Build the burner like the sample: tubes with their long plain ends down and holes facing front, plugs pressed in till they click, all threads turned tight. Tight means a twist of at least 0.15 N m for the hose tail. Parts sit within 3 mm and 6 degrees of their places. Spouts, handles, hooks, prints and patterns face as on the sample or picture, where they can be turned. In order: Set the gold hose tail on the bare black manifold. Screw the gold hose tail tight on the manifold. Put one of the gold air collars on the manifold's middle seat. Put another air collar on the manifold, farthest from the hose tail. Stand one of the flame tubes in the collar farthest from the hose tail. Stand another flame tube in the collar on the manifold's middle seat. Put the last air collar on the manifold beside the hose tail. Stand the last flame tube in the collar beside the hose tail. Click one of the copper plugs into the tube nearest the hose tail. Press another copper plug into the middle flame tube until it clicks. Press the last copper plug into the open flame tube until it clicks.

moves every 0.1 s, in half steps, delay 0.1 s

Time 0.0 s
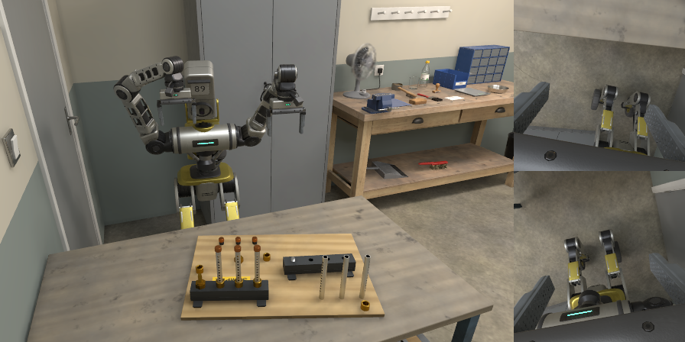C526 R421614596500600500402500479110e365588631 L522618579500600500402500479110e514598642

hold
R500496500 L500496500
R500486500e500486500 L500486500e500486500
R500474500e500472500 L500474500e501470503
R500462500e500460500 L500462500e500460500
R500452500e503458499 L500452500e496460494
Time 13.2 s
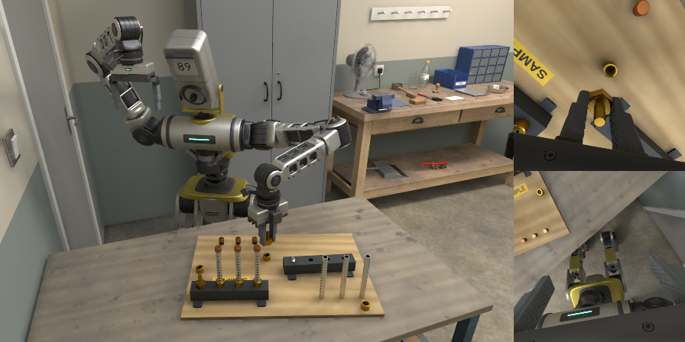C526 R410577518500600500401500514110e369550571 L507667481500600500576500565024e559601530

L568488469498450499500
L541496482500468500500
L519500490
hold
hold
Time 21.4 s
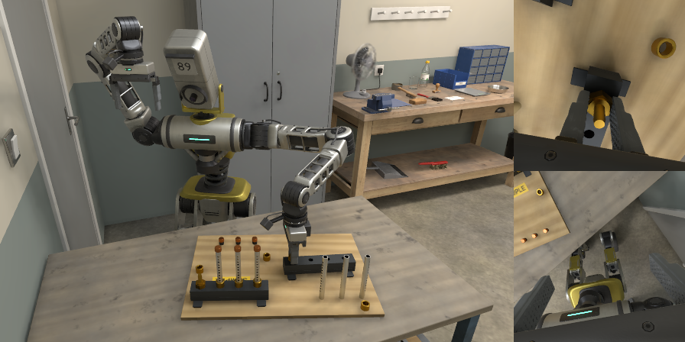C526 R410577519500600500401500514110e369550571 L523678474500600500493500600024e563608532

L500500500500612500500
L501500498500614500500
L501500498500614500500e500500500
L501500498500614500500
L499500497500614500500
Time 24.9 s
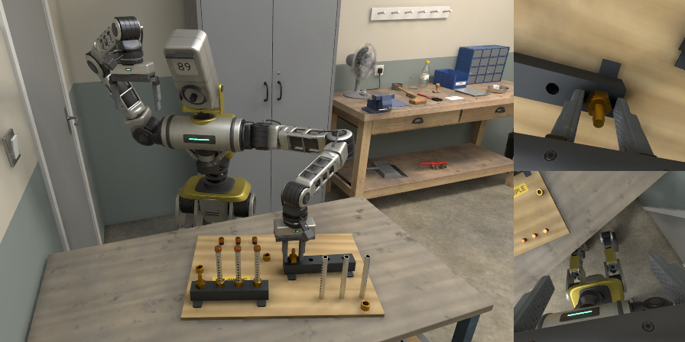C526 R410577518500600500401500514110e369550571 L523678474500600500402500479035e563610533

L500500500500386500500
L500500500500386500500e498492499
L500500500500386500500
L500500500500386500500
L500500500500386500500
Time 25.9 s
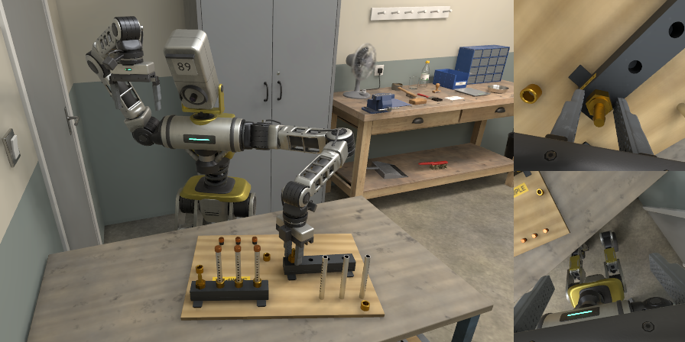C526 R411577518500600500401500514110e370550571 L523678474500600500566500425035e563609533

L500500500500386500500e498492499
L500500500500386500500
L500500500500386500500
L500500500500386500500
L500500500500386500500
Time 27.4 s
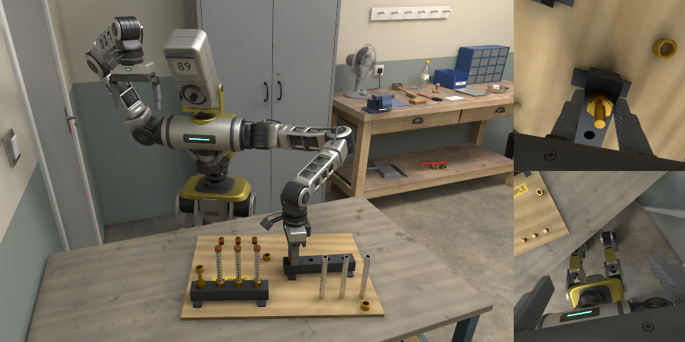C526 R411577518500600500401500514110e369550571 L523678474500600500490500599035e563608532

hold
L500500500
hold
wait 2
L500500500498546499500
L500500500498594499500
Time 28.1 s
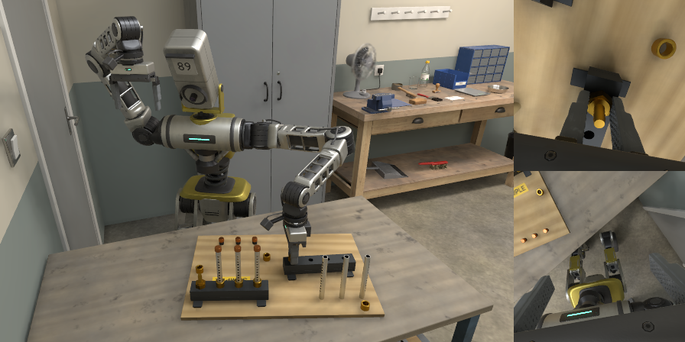C526 R410577519500600500401500514110e369550571 L523678474500600500493500600024e562608532

L500500500500614500500
L501500498500614500500e501498503
L501500498500614500500
L501500498500614500500
L501500498499612502500
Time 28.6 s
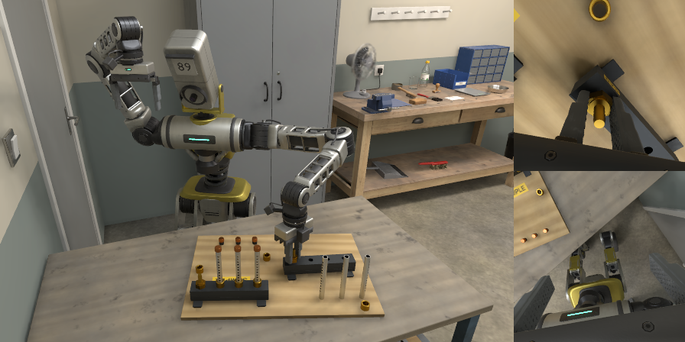C526 R410577519500600500401500514110e370550571 L523678474500600500582500558024e563608532

L501500498499614502500e500500500
L499500497500614500500
L499500497500614500500
L499500497499614502500
L498500499499614502500
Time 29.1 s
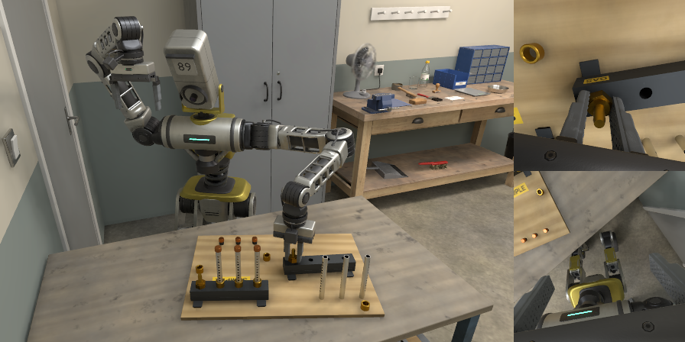C526 R411577519500600500401500514110e370550571 L523678474500600500591500459024e563609533

L498500499500614500500e500498500
L498500499500614500500
L498500499502614501500
L498500499502614501500
L498500499502614501500e497498497
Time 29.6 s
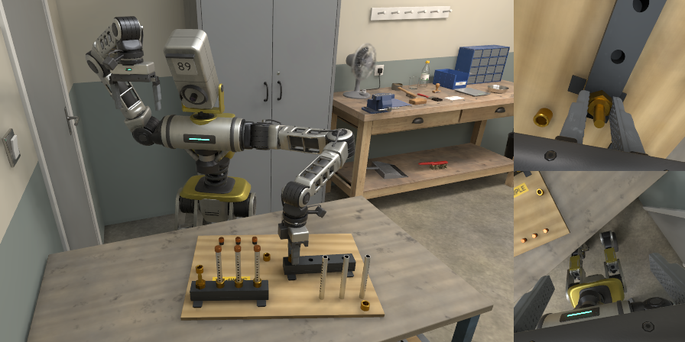C526 R411577519500600500401500514110e369550571 L523678474500600500511500401024e563610533

L498500499502614501500
L498500499502614501500
L497500501502614501500
L497500501502614501500e500498500
L497500501500614500500
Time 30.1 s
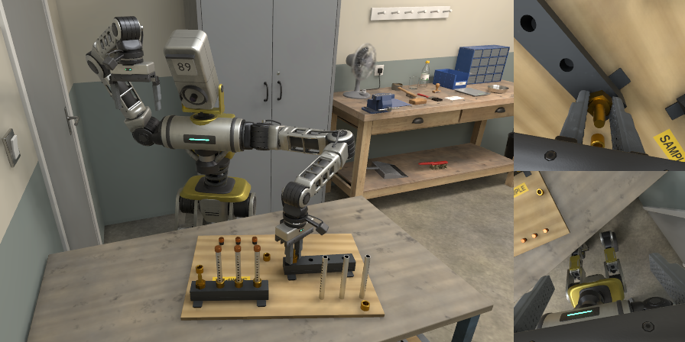C526 R411577518500600500401500514110e370550571 L523678474500600500419500441024e563611533

L497500501500614500500
L499500502502612501500
L499500502500594500500
L500500500500570500511e497496497
L500500500501540498500
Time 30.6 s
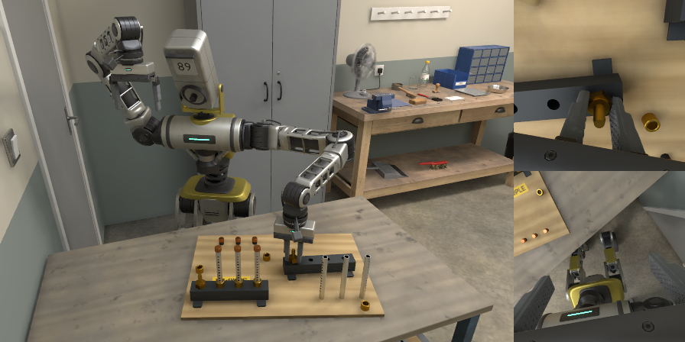C526 R411577518500600500401500514110e369550571 L523678474500600500405500530025e563611533

hold
hold
L500500500500492500500
L500500500500454500500
L500500500500414500500
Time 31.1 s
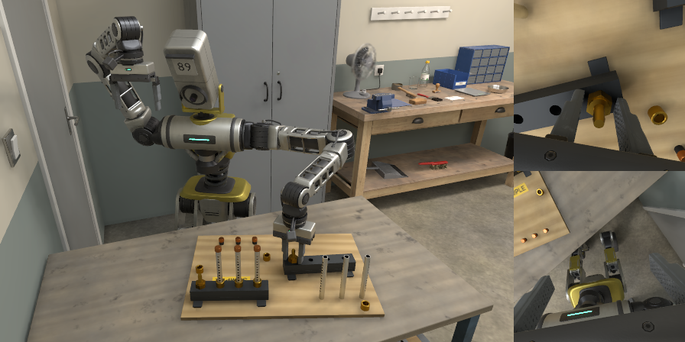C526 R411577518500600500401500514110e370550571 L523678474500600500407500536035e563610532

L500500500500392500500
L500500500500388500500e501494503
L500500500499390502500
L500500500499390502500
L500500500500388500500
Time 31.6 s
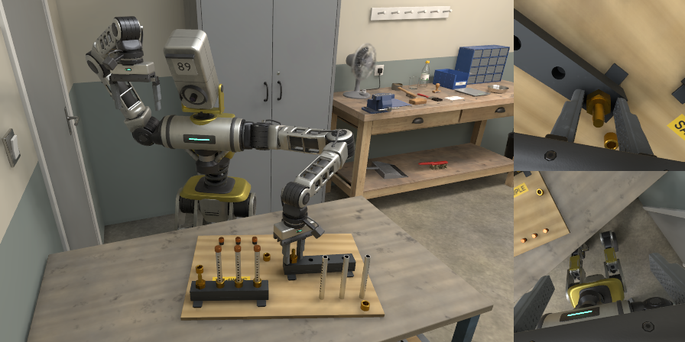C526 R410577518500600500401500514110e370550571 L523678474499600500418500443035e563610533

L500500500500388500500e497496497
L500500500500390500500
L500500500500390500500
L500502500500390500500
L500500500500388500500e501496503
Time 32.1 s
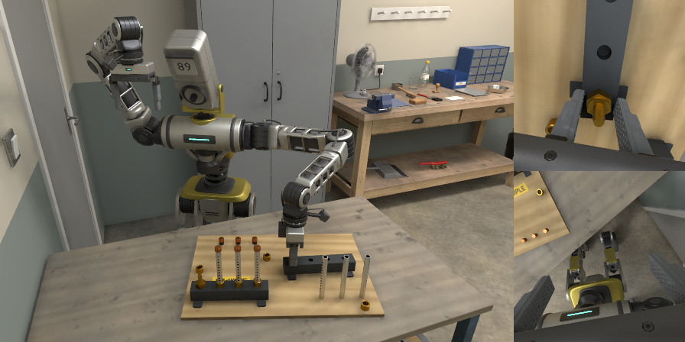C526 R410577519500600500401500514110e370550571 L523678474499600500505500400035e563610533

L500500500500388500500
L500500500500390500500
L500500500500390500500
L500500500500390500500e498492499
L500500500500388500500
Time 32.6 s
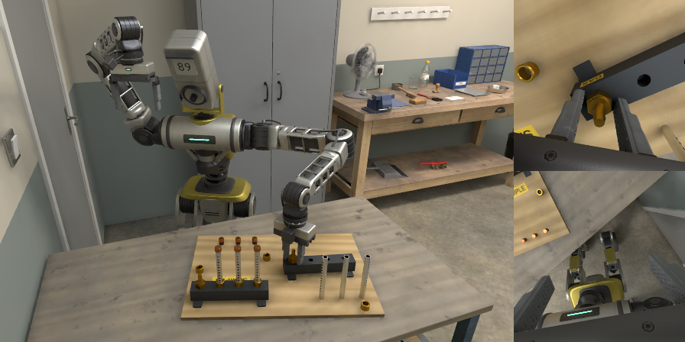C526 R411577518500600500401500514110e370550571 L523678474500600500588500452035e563610533

L500498500500388500500
L500500500500390500500
L500500500500394500500
L500500500500420500500
L500500500500452500500e498492499
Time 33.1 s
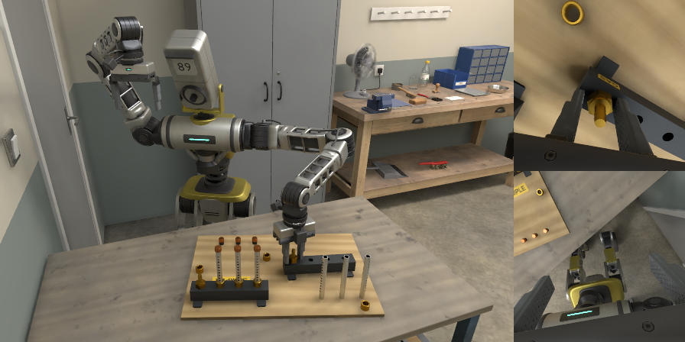C526 R411577518500600500401500514110e370550571 L523678474500600500589500546035e563609533

L500500500500478500500
L500500500
hold
L500500500500500500465
L500500500
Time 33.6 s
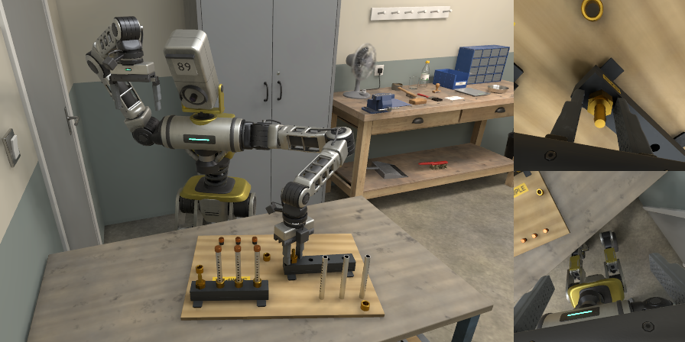C526 R411577518500600500401500514110e370550571 L523678474500600500581500559035e563608533

hold
hold
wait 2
L500500500500546500500
L500500500500592500500
L500500500500610500500
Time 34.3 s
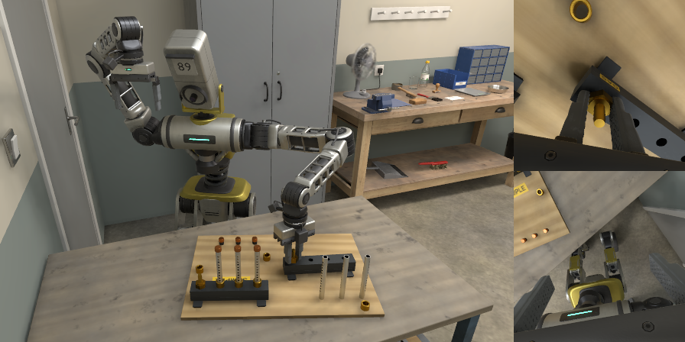C526 R411577518500600500401500514110e370550571 L523678474500600500592500539024e563609533

L498500499500610500500
L498500499500612500500e500498500
L500500500500612500500
L500500500500612500500
L500500500500612500500
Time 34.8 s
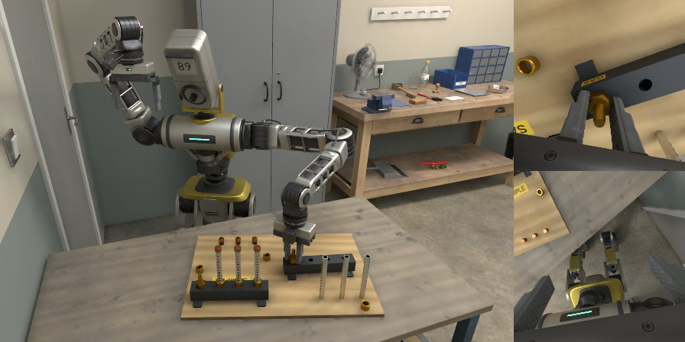C526 R411577518500600500401500514110e369550571 L523678474500600500582500443024e563609533

L500500500500612500500e497498497
L500500500500612500500
L500500500500612500500
L500500500500612500500
L500500500500610500500
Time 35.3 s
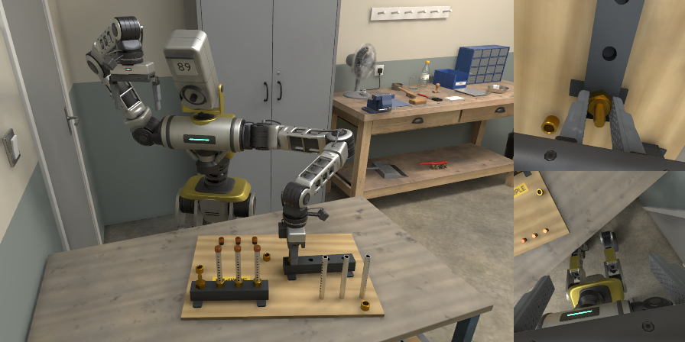C526 R411577518500600500401500514110e370550571 L523678474500600500493500400024e563610533

L500500500500610500500e500498500
L500500500500612500500
L500500500500612500500
L500500500500612500500
L500500500500606500500e500500500
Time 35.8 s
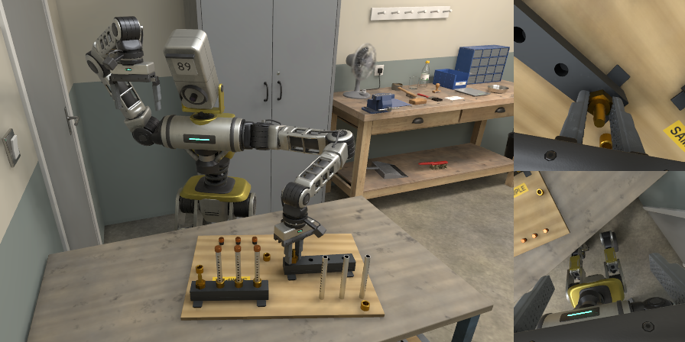C526 R411577518500600500401500514110e369550571 L523678474500600500412500453024e563611533

L500500500500580500500
L500500500500552500500
L500500500500526500500
hold
hold
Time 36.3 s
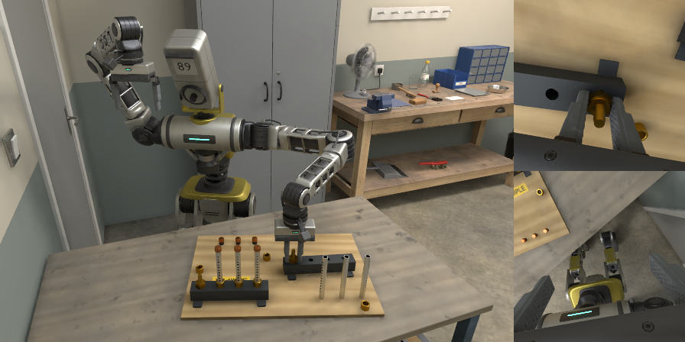C526 R410577518500600500401500514110e369550571 L523678474500600500400500500025e563611533

L500500500500508500515
hold
hold
hold
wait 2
L500498500
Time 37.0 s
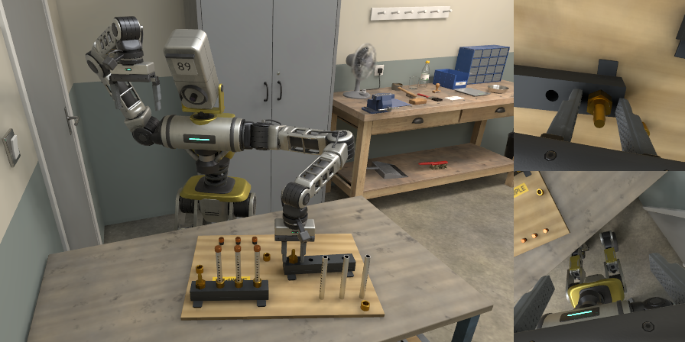C526 R411577518500600500401500514110e369550571 L523678474500600500400500503040e563611533

L498488499500498500500
L496472500500492500500
L485448500500486500500
L470434501500480500494
L441440498500474500500e475468475
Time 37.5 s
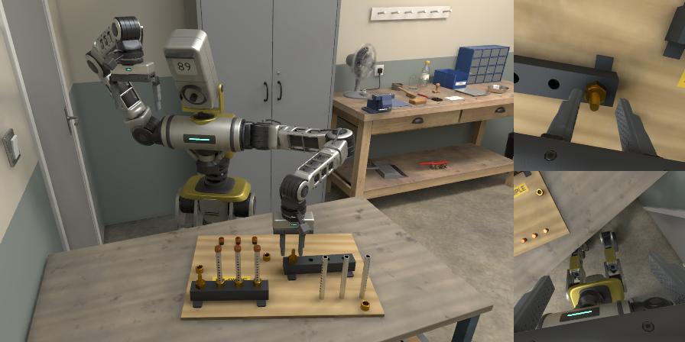C526 R411577518500600500401500514110e369550571 L521670474500600500400500496036e563609533

L412458500500472500500e460466459
L399486499501472498500e452474451
L397508500500472500500e446484447
L397526500501470503500e441492447
L397532499499470502500
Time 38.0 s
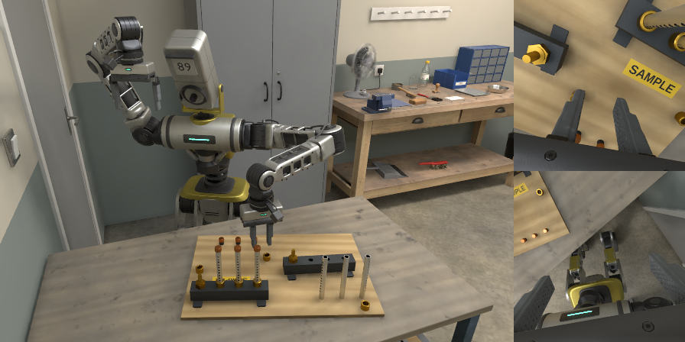C526 R411577518500600500401500514110e370550571 L497665474500600500404500471034e553603522

L399536499500470500500
L399538499500472500500
L401540500499472502500
L404540499499472502500
L408536498500472500500e421508467
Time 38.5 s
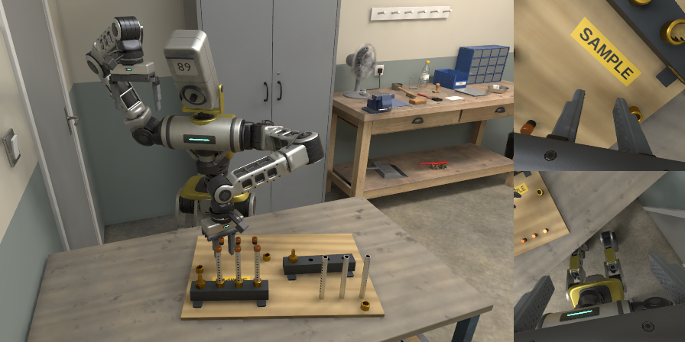C526 R410577518500600500401500514110e370550571 L470675474500600501416500446034e534604509

L416528500500476500500
L440518500499482502500
L461510500499490502500
L483502500
hold
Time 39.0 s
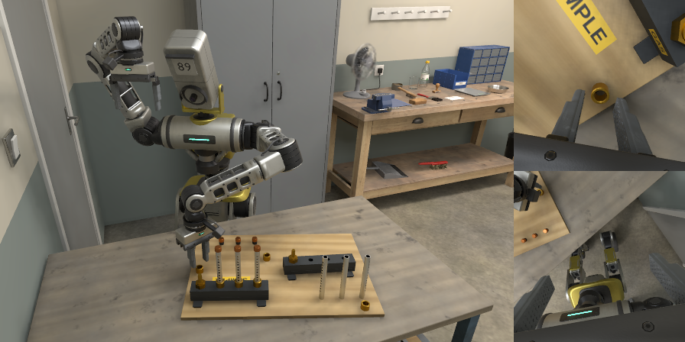C526 R411577518500600500401500514110e370550571 L453681474500600501426500433034e517606503

L500500500
hold
L500504500
L503522499498498499500
L504538500
L502538501
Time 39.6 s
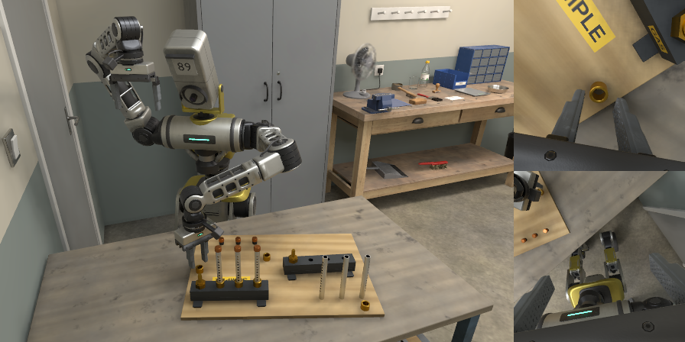C526 R410577519500600500401500514110e370550571 L453682474500600500426500433034e517607502

L500524500
L500512500
hold
hold
L500500500500500500466
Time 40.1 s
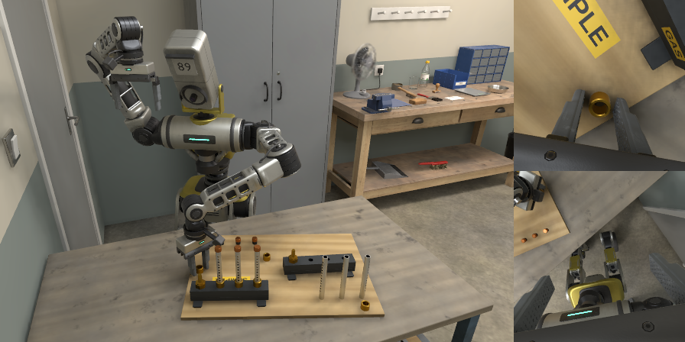C526 R410577518500600500401500514110e370550571 L454688474500600500426500433034e516610502

hold
hold
hold
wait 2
L509492499
L522482500
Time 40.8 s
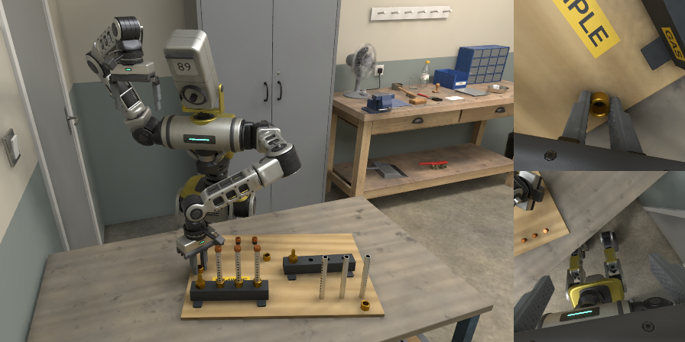C526 R410577518500600500401500514110e370550571 L454688474500600500426500433021e516610502

L542470502
L563464503
L581460502
L592458502e578474537
L594460502
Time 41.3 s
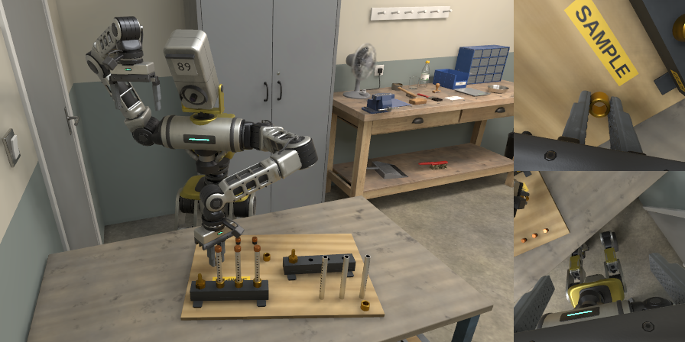C526 R411577518500600500401500514110e370550571 L469679474499600499426499433021e529606506

L595464503
L597466504
L598468502
L598472502
L598474502e556498554
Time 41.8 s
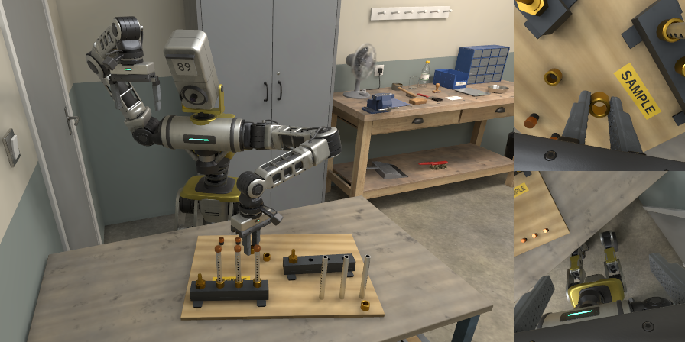C526 R411577518500600500401500514110e370550571 L495670475499600500426499433021e549603519

L600478503
L603482501
L603488501
L603492501
L602500503
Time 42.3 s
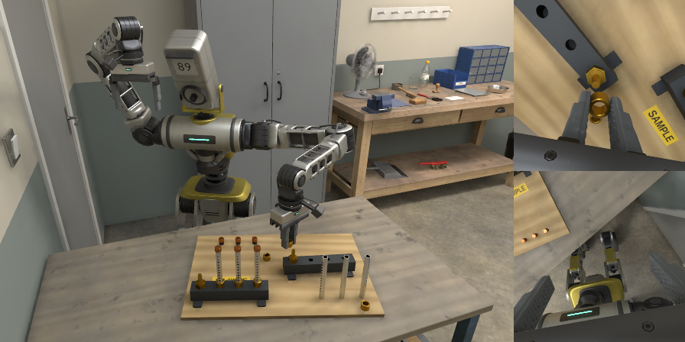C526 R411577518500600500401500514110e370550571 L522665475499600500426499433021e563606533

L600510503
L592520502
L578528503
L555526502
L532518500
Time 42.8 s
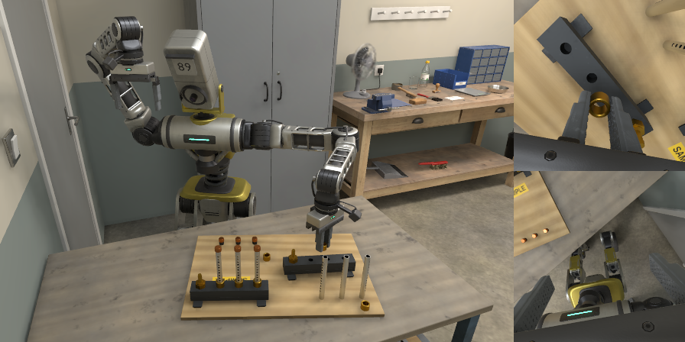C526 R411577518500600500401500514110e370550571 L546670476500600500426500433021e570612544

L515510500
hold
hold
L498498499
hold
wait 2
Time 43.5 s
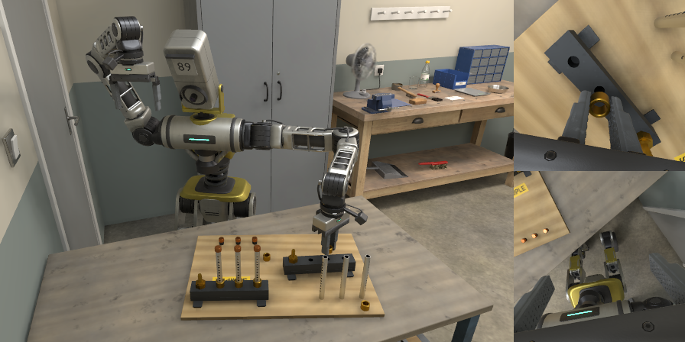C526 R411577518500600500401500514110e370550571 L549671476500600500426500433021e570613545

L498498499
hold
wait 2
L500520500
L500538500
L500538500e498500495
